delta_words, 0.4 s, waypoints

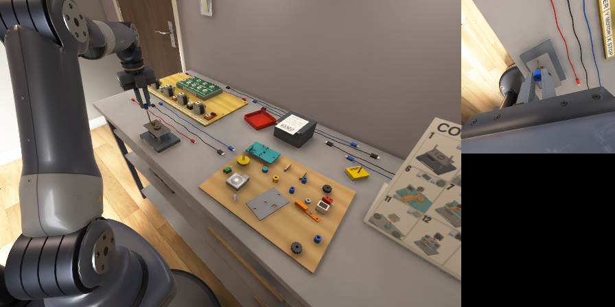R -315 378 694, 0 100 0, 82 0 58, 14. Base. Camera 522, 0 67 74, 100 0 0

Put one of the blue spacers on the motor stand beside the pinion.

R down 10 away 1 tipaway 0 close 5 B500500500
